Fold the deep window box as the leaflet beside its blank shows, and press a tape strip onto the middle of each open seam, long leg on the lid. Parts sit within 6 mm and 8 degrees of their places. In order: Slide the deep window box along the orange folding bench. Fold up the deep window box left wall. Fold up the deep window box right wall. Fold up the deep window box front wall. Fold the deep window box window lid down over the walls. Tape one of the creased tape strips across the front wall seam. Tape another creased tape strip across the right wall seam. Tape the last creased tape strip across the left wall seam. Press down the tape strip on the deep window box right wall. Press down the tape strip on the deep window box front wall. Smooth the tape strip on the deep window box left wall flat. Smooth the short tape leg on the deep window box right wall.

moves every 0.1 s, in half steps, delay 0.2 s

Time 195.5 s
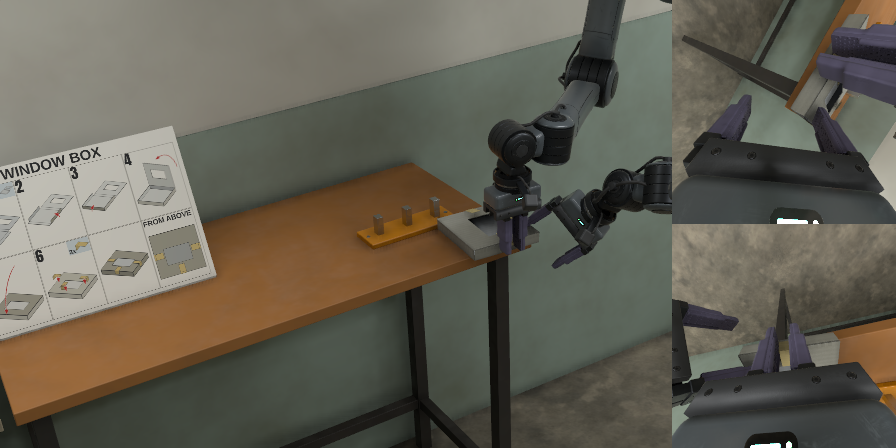C527 R564725650499600503407500463018e617669717 L580730663436566540444425535087e673658582

R501502502
hold
hold
hold
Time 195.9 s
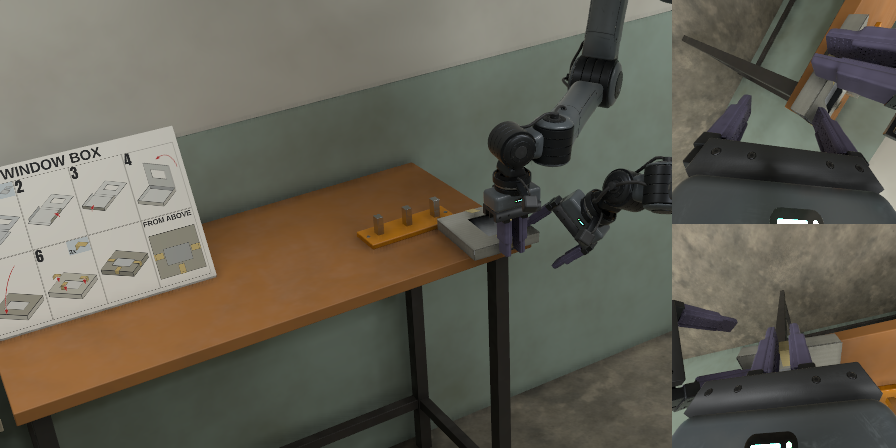C527 R564726651499600502407500463018e618669717 L580730663436566540444425535087e673658582

R500502500
R499502503
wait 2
R500502500
R500504500502500499500
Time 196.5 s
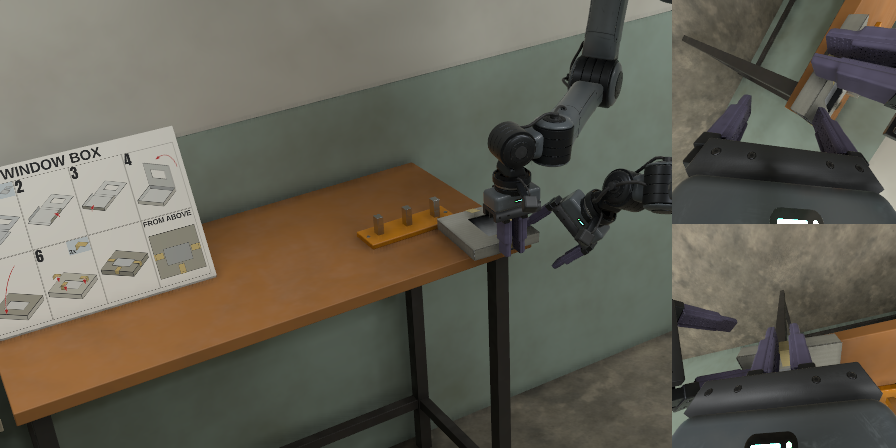C527 R564726651499600502407500463018e618669717 L580730663436566540444425535087e673658582

hold
hold
R500502500500500500528
hold
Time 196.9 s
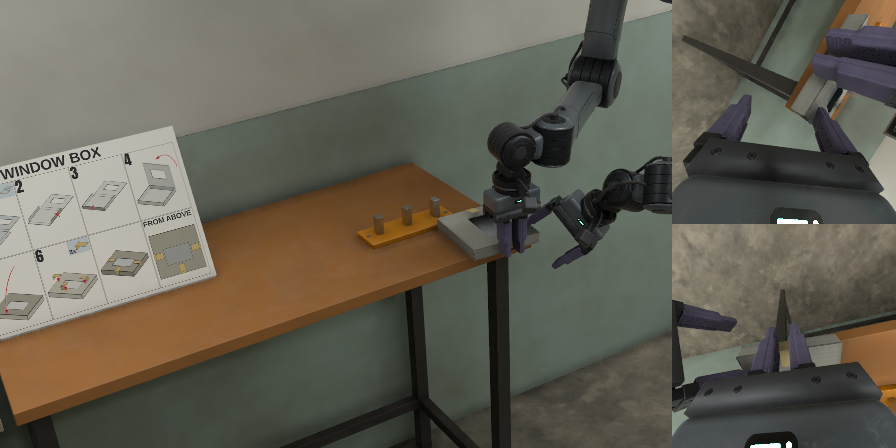C527 R564726651499600503407500463018e617669717 L580730663436566540444425535087e673658582

hold
hold
hold
hold
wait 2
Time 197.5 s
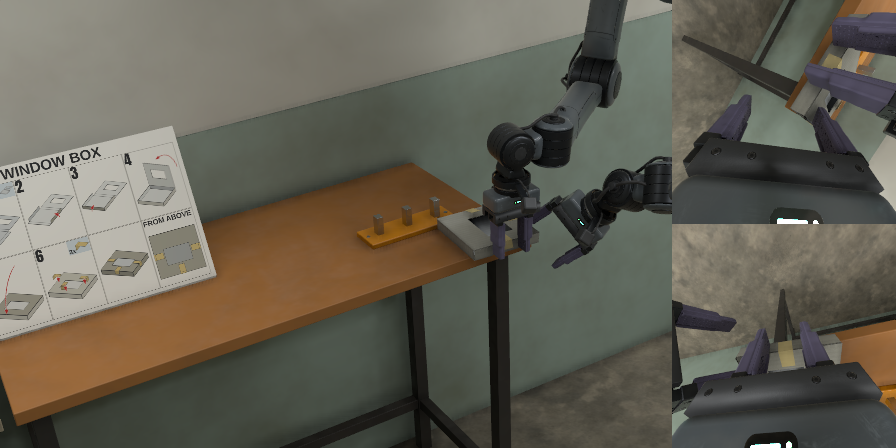C527 R564726651499600503407500463046e617669717 L580730663436566540444425535087e673658582

hold
R502498499
R503494497
R502484495
R504476494
R503476497
R502478499497496499500
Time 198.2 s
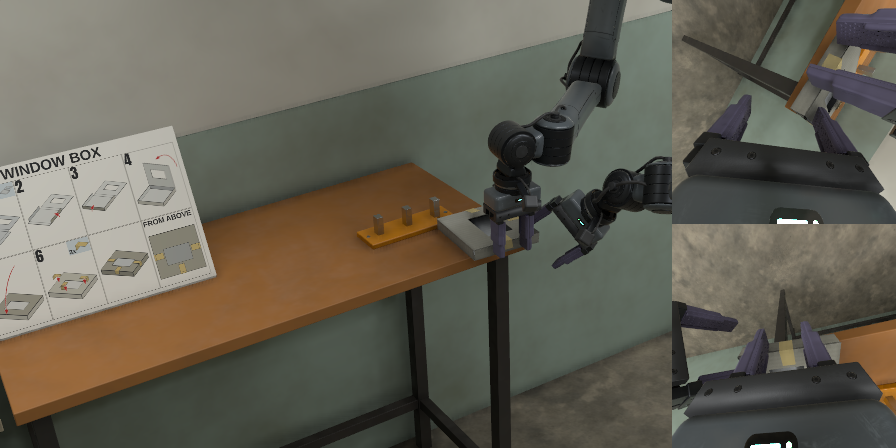C527 R564724650499600503407500463046e616669717 L580730663436566540444425535087e673658582

R498486505497474499500
R496496511500450500500
R496502515500428500500
R497502517499410498500
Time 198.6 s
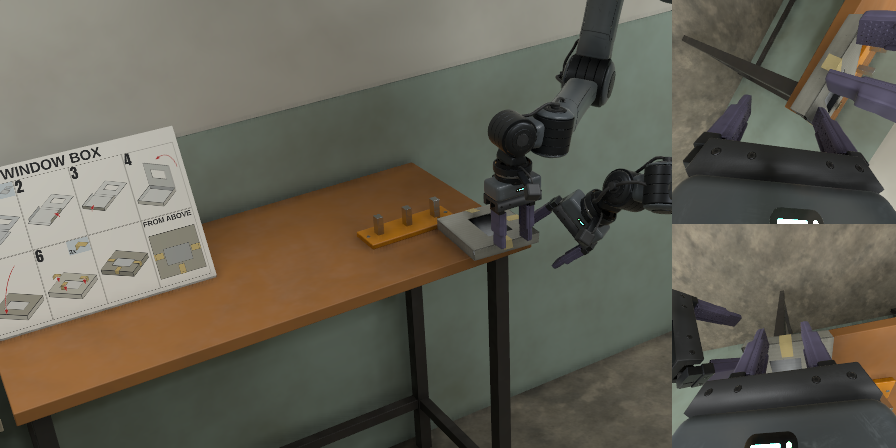C527 R564720650499600501411500455046e615669719 L580730663436566540444425535087e673658582

R495502518499404498500
R493502518500404500500
R493500518500404500500
R495500518499406498500
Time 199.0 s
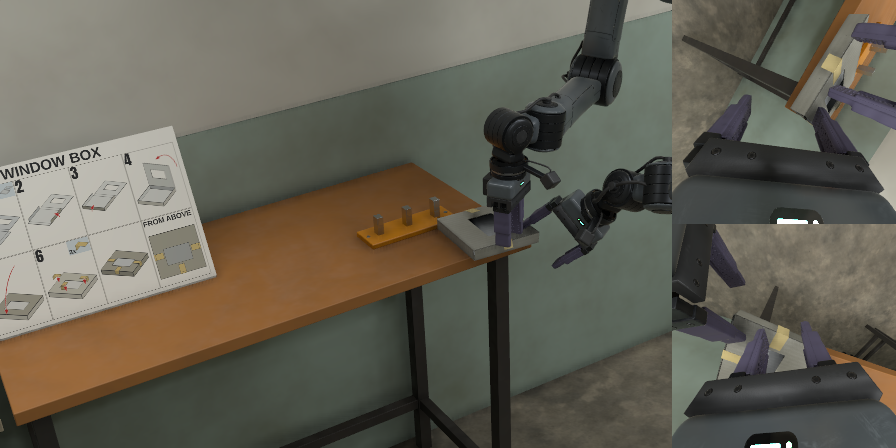C527 R563720653499600501456500410046e619670722 L580730663436566540444425535087e673658582

R498502514499420498500
R499502512500438500500
R499500507500466500500
hold
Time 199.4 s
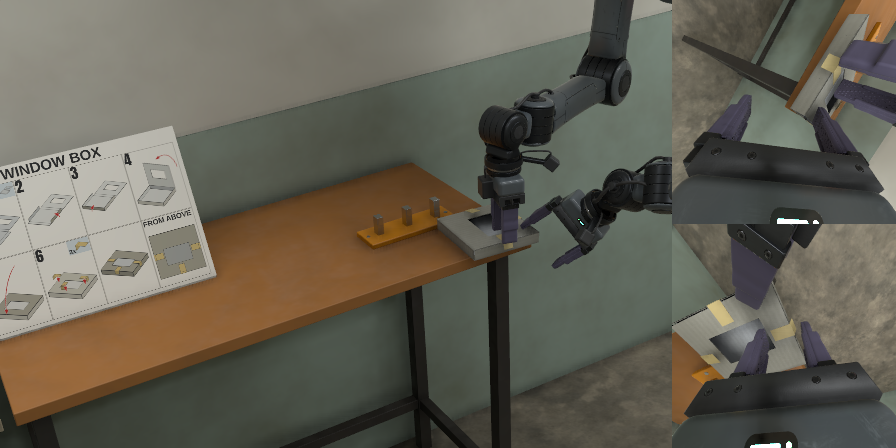C527 R562720657500600500523500403046e624670723 L580730663436566540444425535087e673658582

hold
hold
R499506498511500504500
R501510497518500507500
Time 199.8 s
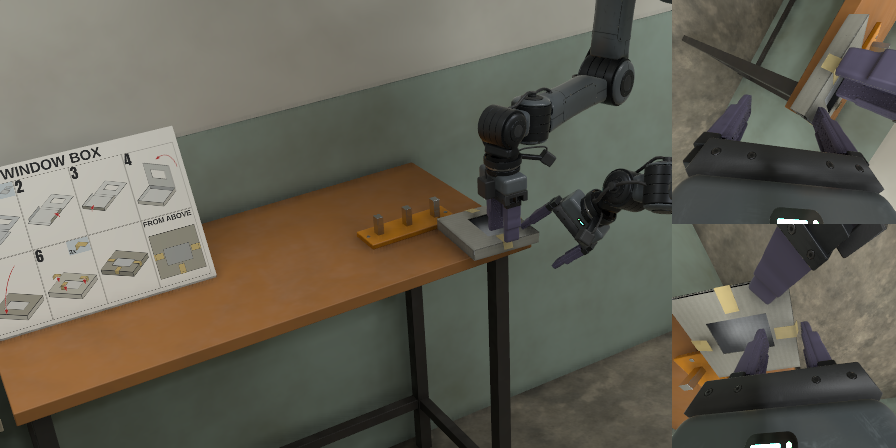C527 R562720658500600500538500407046e624671723 L580730663436566540444425535087e673658582

R500512500518502507500
R501514502516502506500
R499510503511500504500
R500504504505500502500
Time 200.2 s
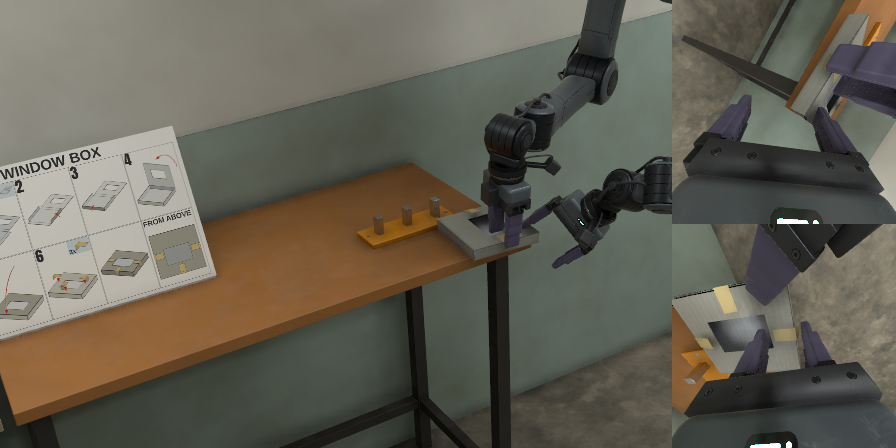C527 R561722658495599512537513408046e617670725 L580730663436566540444425535087e674658582

R501502506503500501500
R500502504
R499500503
R499500503
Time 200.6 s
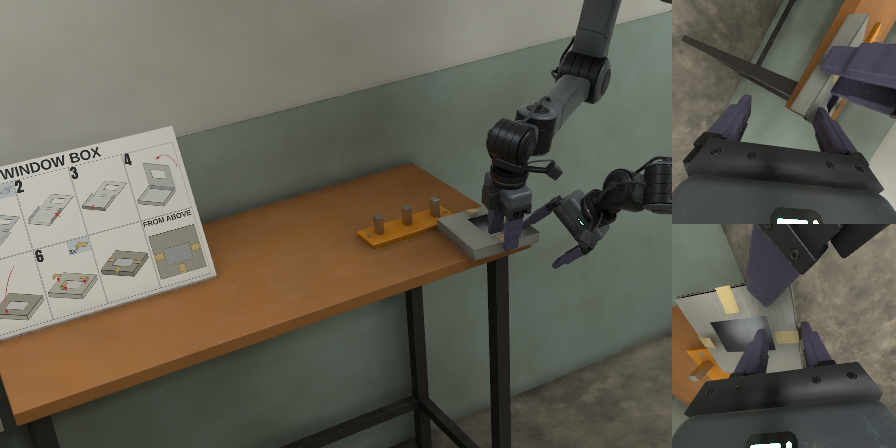C527 R561723659493598516537518409046e614669726 L580730663436566540444425535087e673658582

R499500503
hold
R501500502
hold
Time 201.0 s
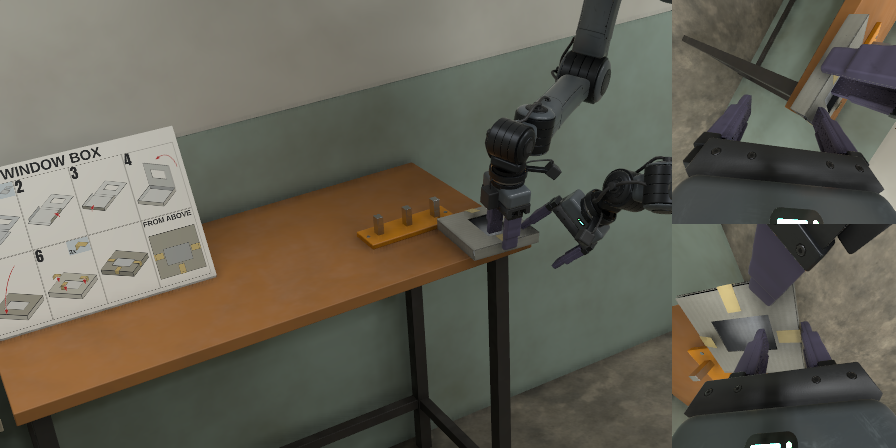C527 R561723659493598516536517409046e614669726 L580730663436566540444425535087e673658582

R501502502
hold
hold
hold
